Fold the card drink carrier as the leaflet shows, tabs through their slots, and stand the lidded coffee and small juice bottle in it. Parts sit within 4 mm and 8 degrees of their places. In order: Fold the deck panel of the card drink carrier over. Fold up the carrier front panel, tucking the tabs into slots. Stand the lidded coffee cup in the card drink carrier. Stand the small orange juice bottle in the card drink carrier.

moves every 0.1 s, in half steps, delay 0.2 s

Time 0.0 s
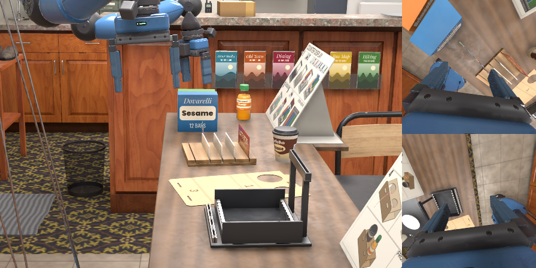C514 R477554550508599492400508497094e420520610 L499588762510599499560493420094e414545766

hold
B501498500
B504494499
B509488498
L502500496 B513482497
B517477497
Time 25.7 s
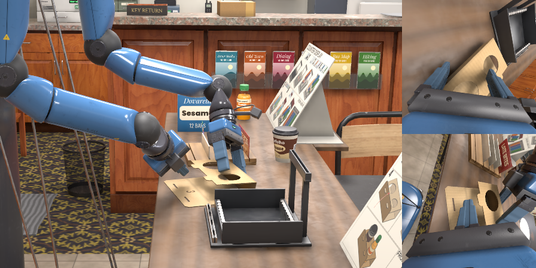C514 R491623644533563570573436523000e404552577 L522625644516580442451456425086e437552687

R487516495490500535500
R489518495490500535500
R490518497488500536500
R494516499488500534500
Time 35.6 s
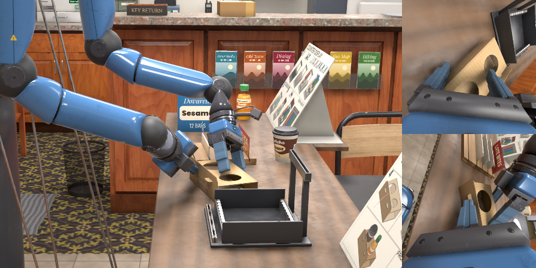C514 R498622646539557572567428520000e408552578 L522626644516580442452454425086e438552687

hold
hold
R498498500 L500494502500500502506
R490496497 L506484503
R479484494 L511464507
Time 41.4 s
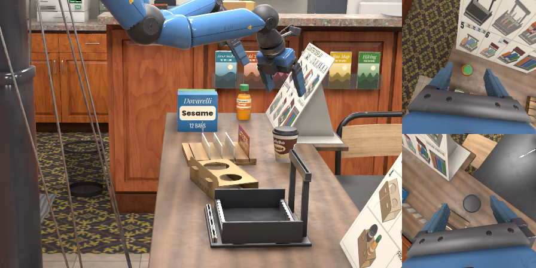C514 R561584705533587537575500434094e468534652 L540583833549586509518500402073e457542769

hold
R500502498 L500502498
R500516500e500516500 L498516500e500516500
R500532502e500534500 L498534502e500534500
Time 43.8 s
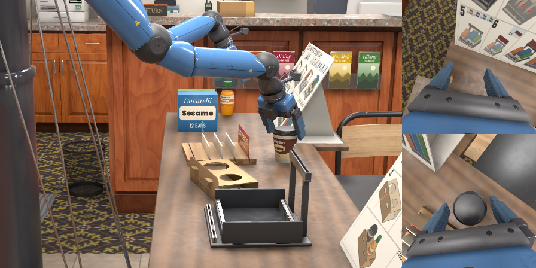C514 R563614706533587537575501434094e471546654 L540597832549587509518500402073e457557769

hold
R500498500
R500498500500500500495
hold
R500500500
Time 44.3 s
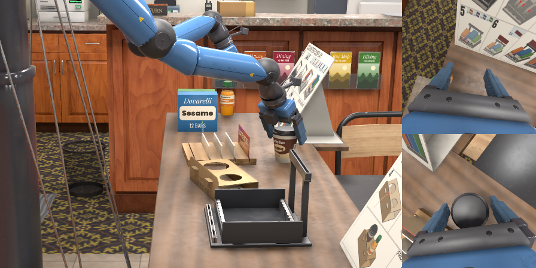C514 R564618708533587537575500434094e474543656 L540597832549586509518500402073e457557769

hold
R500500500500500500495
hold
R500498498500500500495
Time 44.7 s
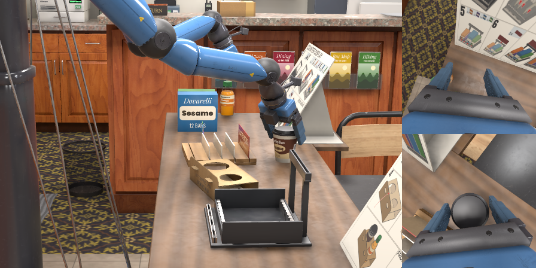C514 R564618708533587537575500434084e474543656 L540598832549587509518500402073e457557769

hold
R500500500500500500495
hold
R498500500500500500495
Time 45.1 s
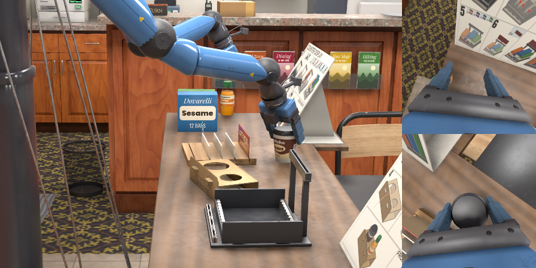C514 R564618707533587537575500434075e474543656 L540597832549586509518500402073e457557769

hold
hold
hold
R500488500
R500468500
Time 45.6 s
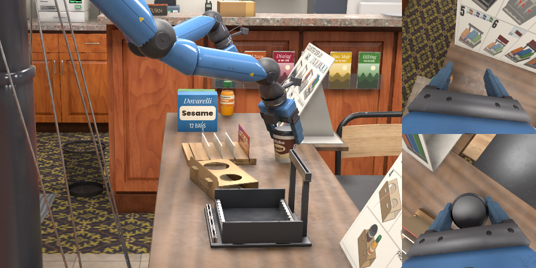C514 R564618707533587537575500434074e474543656 L540597832549587509518500402073e457557769

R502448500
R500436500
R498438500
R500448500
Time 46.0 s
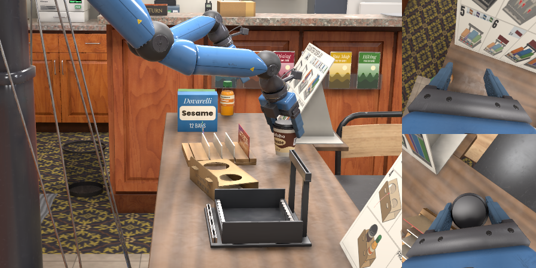C514 R564612708533587537575500434074e472545655 L540598832549587509518500402073e457557769

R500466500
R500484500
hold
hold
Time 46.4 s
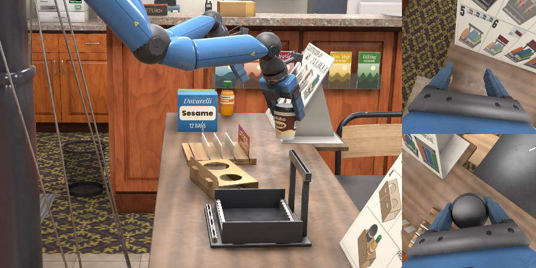C514 R564601707533587537575500434074e471546654 L539597832549586509518500402073e457557769

R488494481500506500500 L497498504
R475488461500510500500 L491494511500498502500
R463486442500514500500 L482490518500494504500
R451482429500518500500 L475488525500492504500
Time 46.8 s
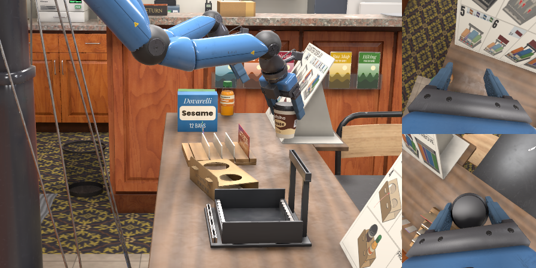C514 R563600706533587537573501432074e469548653 L539598833549587509518500402073e457557769

R438484421500518500500 L471490530501490506500
R430486418500516500500 L470494532501488506500
R424490419500512500500 L468498534500486504500
R420492421500508500500 L468502532498484504500
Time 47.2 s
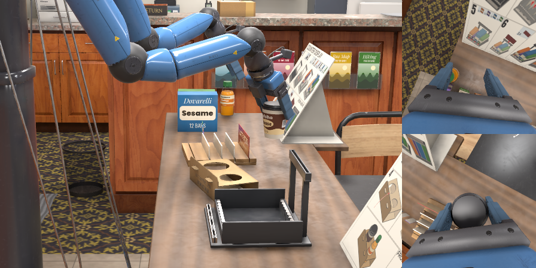C514 R553597691538587532565500424074e456558645 L535596838546588512523501403073e456557771

R418494421500506500500 L471508530497484504500
R416496424500506500500 L477510527497484504500
R416496425500506500500 L484508520498488502500
R421498427500506500500 L490506513498492502500
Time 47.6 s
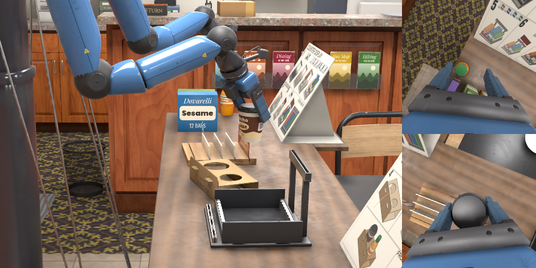C514 R535595673540586530559500419074e437565636 L528596845541590516534501406073e455556773

R430508438
R446520452500502500500 L498500502500498500500
R471530473
R491532491
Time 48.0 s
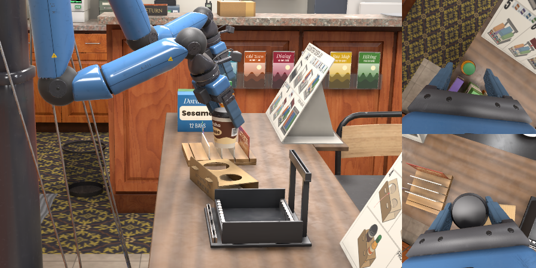C514 R518595657542586529556500417074e418567631 L525598848538591517540500409073e456555775

R500520498 L500502500
R500506500
hold
hold
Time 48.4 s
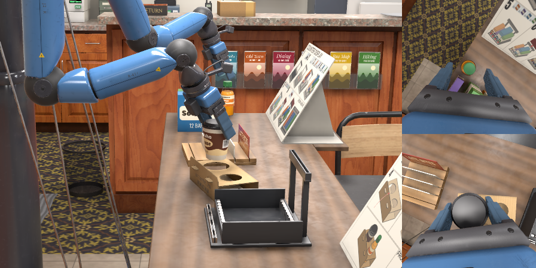C514 R515601654542586528555500417074e412567631 L525598848539591517541500409073e455556775

hold
hold
hold
L498498502
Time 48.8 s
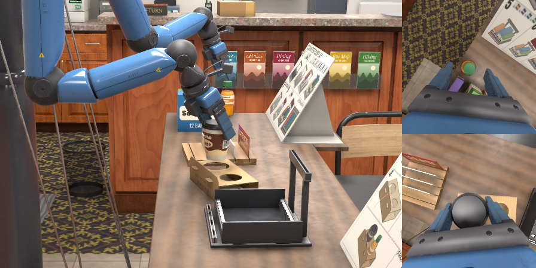C514 R515601654542586528555500417074e412567631 L525598848539591517541500409073e455556775

hold
hold
hold
R498512500498500502500 L502514500
R498526500 L504530500
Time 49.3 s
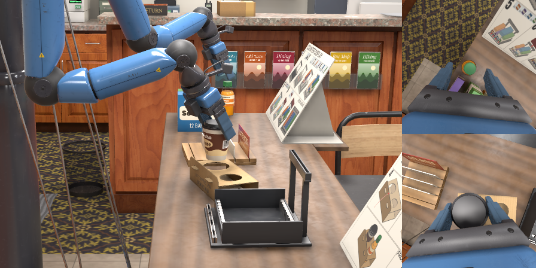C514 R515601654542586528555500417074e412567631 L525598849539591517541500409073e455555775

R500526500 L506542497
R498524498 L506548499
R498528498 L506546501
R498534500 L506540503
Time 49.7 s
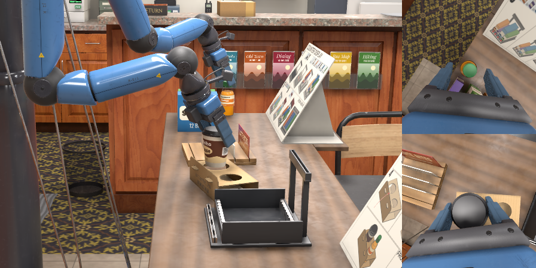C514 R514606654541587527555500417074e412567631 L526605848538591517541500409073e455556775

R500536500 L508534503
R500536500 L508530503
R500528498 L508526503
R498518500500500500520 L506522503500500500495
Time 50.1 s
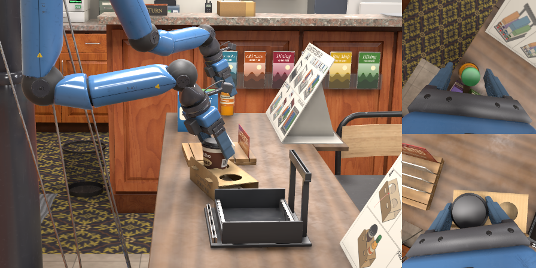C514 R514614654541587527555500417074e411567631 L528614849538591517541500409073e457555776

R500508500
L500502500
hold
L502500500500500500495
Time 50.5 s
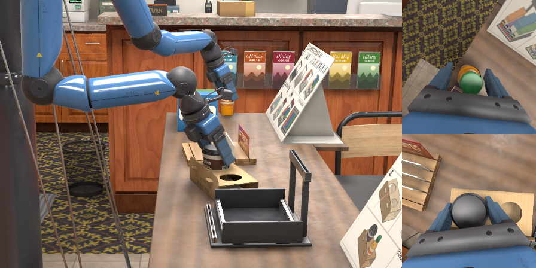C514 R514617654541587528555500417074e410567631 L529618850538591517541500409071e458553777

hold
L500498500500500500495
R498498500
L498498500500500500495
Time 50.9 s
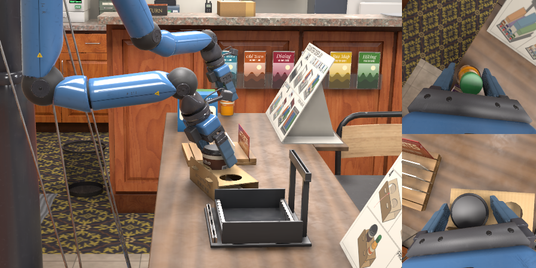C514 R514618654541587527555500417094e410567631 L529618850538591517541500409058e458553777

hold
L500500500500500500495
hold
L500500500500500500495
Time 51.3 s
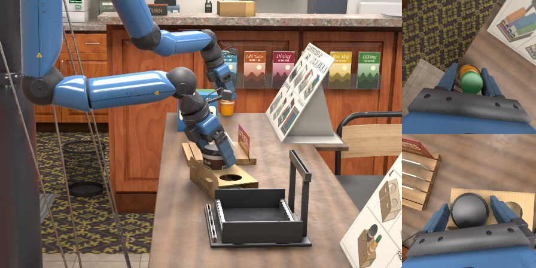C514 R514618654541587527555500417094e410567631 L529618850538591517541500409049e458553777

hold
R500496500 L500496500
R498478498 L500478500
R493458495 L500456500
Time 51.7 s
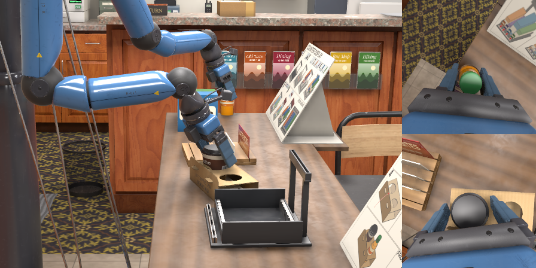C514 R514618654541587527555500417094e410567631 L529618850538591517541500409049e458553777

R491440491 L500440500
R490428485 L498436500
R499434458500498500500 L498442500
R509450426500494500500 L500456500
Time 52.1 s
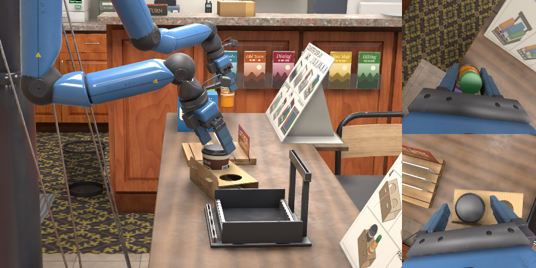C514 R513607652541587527555500417094e410567631 L529608850538591517541500409049e458554776

R519468405500492500500 L502476500
R523482394500490500500
R523486388500490500500
R523488388498490500500
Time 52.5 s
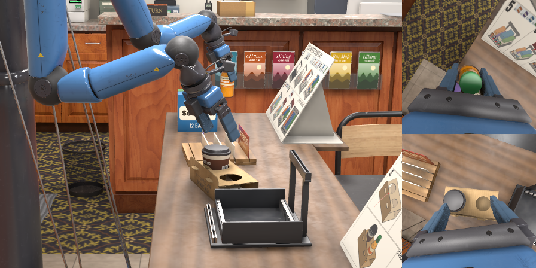C514 R515597636540587530559500419094e414567632 L529600850538591517541500409049e458554777

R523488390498490500500 L498496498
R521486393498490500500
R518488401500492500500
R516490415500494500500 L500498500
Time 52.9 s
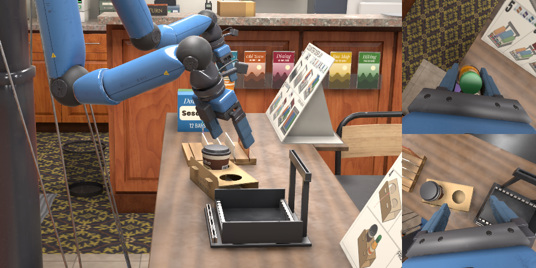C514 R521594612538587533565500424094e428567627 L529600850538591517541500409049e458554777

R512492436498496500500
R509494457498496500500
R505496477
hold
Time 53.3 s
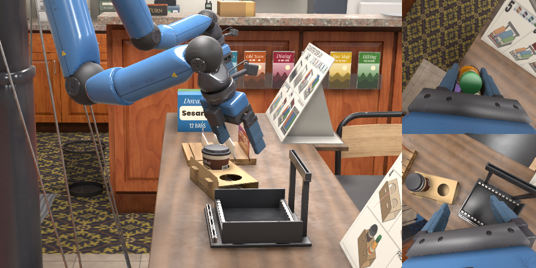C514 R524593596536587534569500427094e438564618 L529600850538591517541500409049e458554777

hold
hold
hold
L503494477500504500500
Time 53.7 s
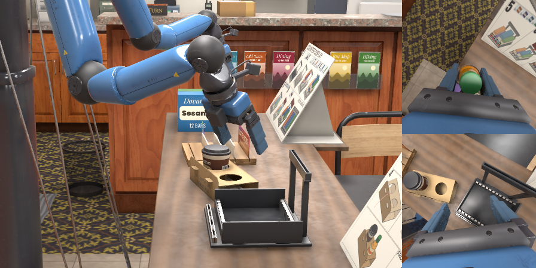C514 R525592593536587534569500428094e440563616 L529600850538591517541500409049e458554777

L508488451500508500500
L513484424500512500500
L515480406500518500500
L519478391500520500500
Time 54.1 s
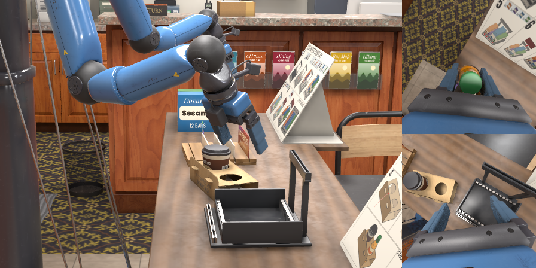C514 R525592593536587534569500428094e440563616 L531599843539591516537500407049e457555774

L520478383500522500500
L520478381500522500500
L520478381498522500500
L522476379498522500500
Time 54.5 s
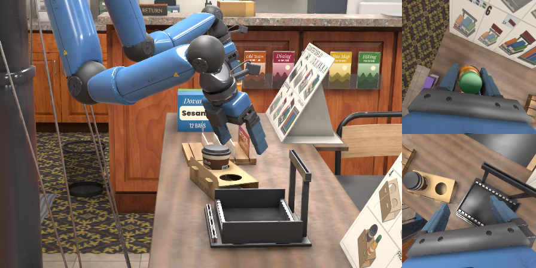C514 R525592593536587534569500428094e440563616 L535594818541591510522501402049e454561762

L522476379498522500500
L520478379498522500500
L520478379500524498500
L520476379500524498500
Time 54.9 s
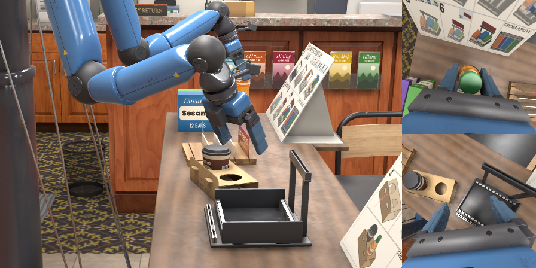C514 R525592593536587534569500428094e440563616 L540589792542591503506501400049e451563753

L522476381498522500500
L520478381498522500500
L520476381498522500500
L520476379498522500500
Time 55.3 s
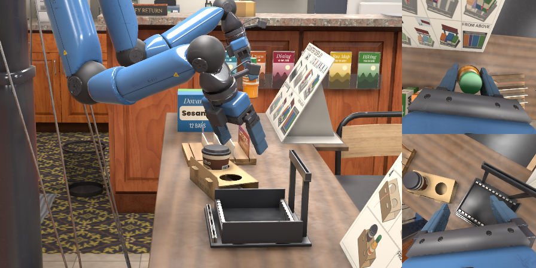C514 R525592593536587534569500428094e440563616 L545585766542591496489501401049e450564746

L522476379500524500500
L520476379500524500500
L520476381498522500500
L520476381498522500500
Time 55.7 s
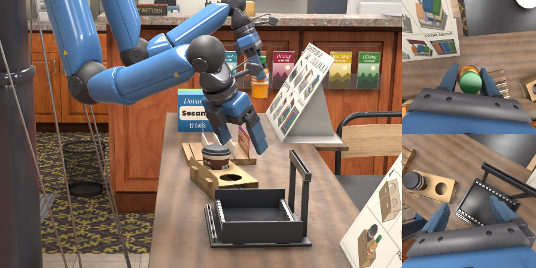C514 R525592593536587534569500428094e440563616 L549580739540591489472501404049e454564741

L520476379498522500500
L518476379500522500500
L516476379500524500500
L510482380498526500500
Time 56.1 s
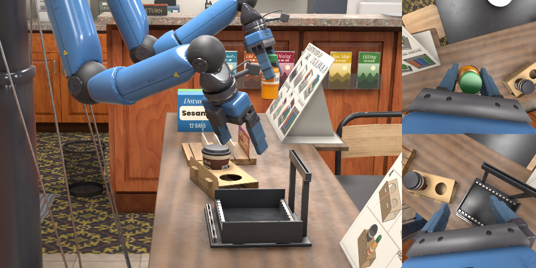C514 R525592593536587534569500428094e440563616 L554575713538591482457500410049e462561734

L501488379498530498500
L487498379500536498500
L471508381500542500500
L456518386498546500500
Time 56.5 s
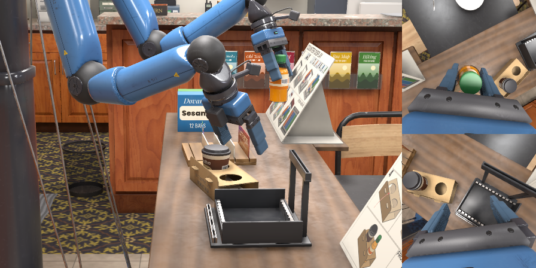C514 R525592593536587534569500428094e440563616 L556572689534591476441500419049e469557725

L445530394498550500500
L436536401498552500500
L430540406500554500500
L428542408500554498500
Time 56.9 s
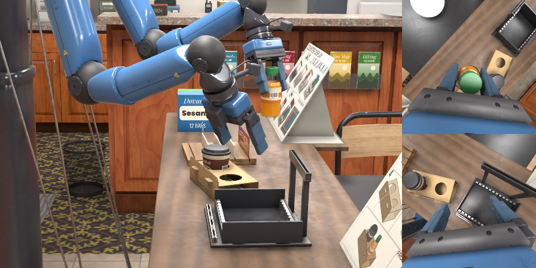C514 R525592593536587534569500428094e440563616 L546578661522591464414500448049e469555718

L429542410498554500500
L431540414498552500500
L436538419500548500500
L447540432500538500500
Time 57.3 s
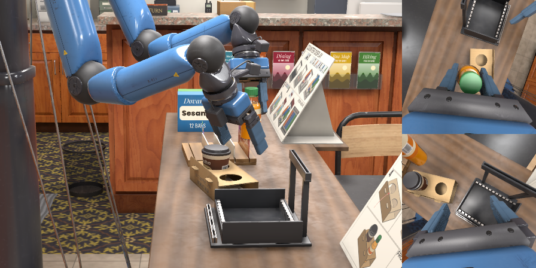C514 R525592593536587534569500428094e440563616 L531587640506591458401500487049e465555712

L460542448498530500500
L479540472498518500500
L493536493
L500522502
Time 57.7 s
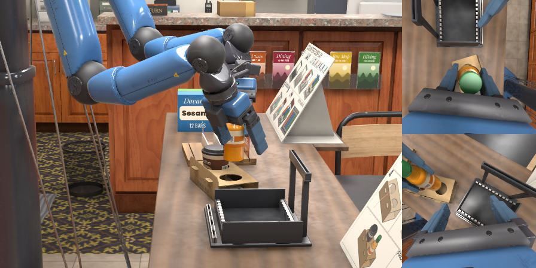C514 R525592593536587534569500428094e440563616 L520597626495591458401501514049e465553705

hold
hold
hold
hold
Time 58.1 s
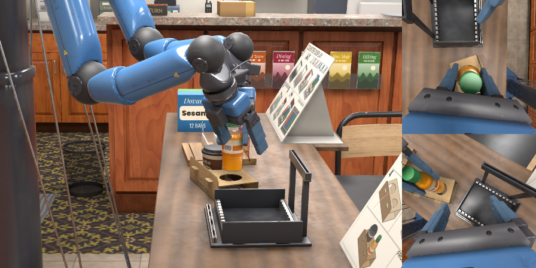C514 R525592593536587534569500428094e440563616 L520601626494591458401501515049e465553705

L496512502498500498500
L495526505
L497528504
L500524502
L500528500
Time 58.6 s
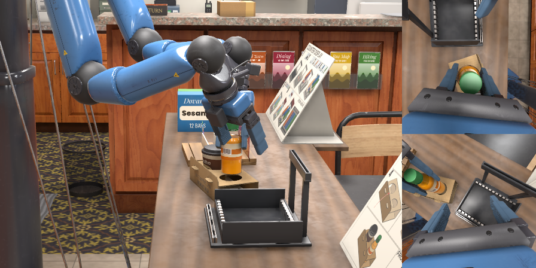C514 R525592593536587534569500428094e440563616 L519603626495590457401501515049e464554706

L500532500
L500536500
L500536502
L498526502
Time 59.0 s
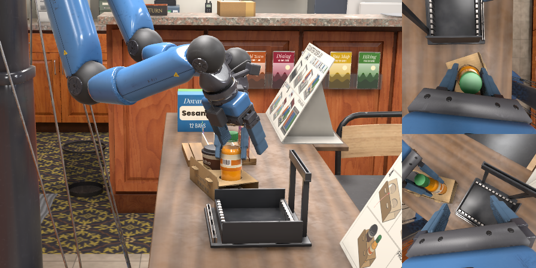C514 R525592593536587534569500428094e440563616 L519610626495590457401501515049e464554706

L498516500498500500526
L500508500
hold
hold
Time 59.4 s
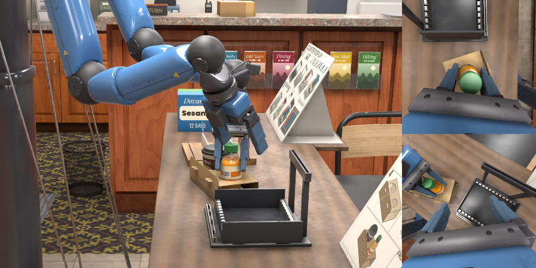C514 R525592593536587534569500428094e440563616 L519617626495590457401501515049e464554706

L500502500
hold
L498494500
L498474504
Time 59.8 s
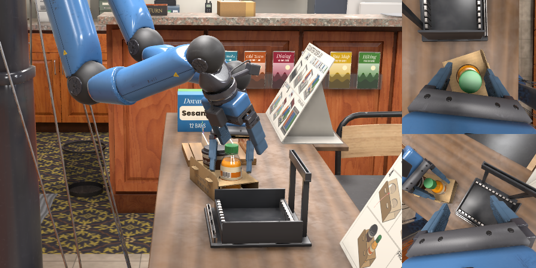C514 R525592593536587534569500428094e440563616 L519618626495590456401501515075e464553706

L501452508
L501430510
L501414512
L502406514496500502500
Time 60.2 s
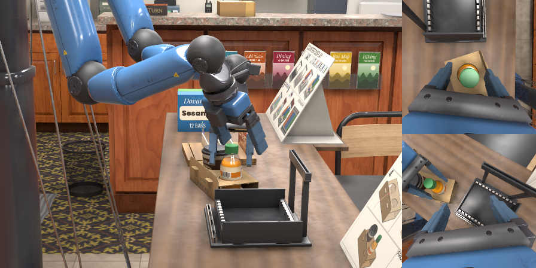C514 R525592593536587534569500428094e440563616 L520612627495590456401502515075e463554707

L499406512492500503500
L499422508492502503500
L501444506492502503500
L500468504
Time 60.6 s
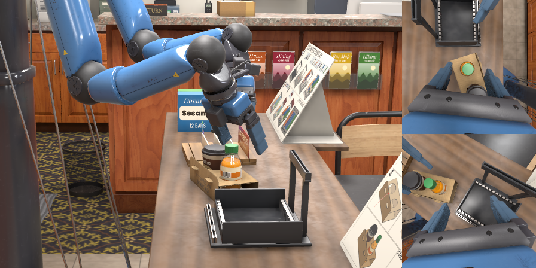C514 R525592593536587534569500428094e440563616 L520592630494588453401501514075e463555709

hold
hold
hold
hold
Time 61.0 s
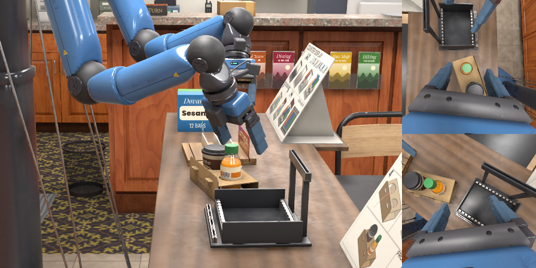C514 R525592593536587534569500428094e440563616 L520584631493587451401501515075e464555709

hold
hold
hold
hold
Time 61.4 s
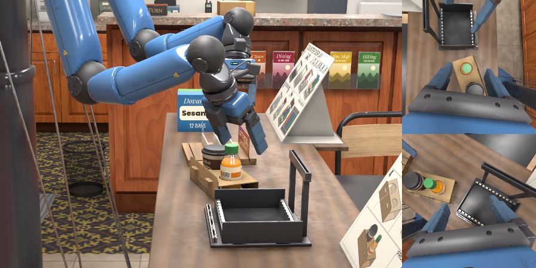C514 R525592593536587534569500428094e440563616 L520584631493587451401501515075e464555709

hold
hold
hold
